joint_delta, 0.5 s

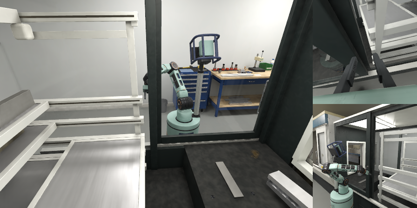R joints -12 -47 -66 123 7 41 -61, 233 -362 436, 85 -4 -52, -5 -100 0, 37. Torso joints 117. Camera 1384 -370 939, -90 6 -43, 7 100 -1

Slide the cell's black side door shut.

R617582523462460576558543
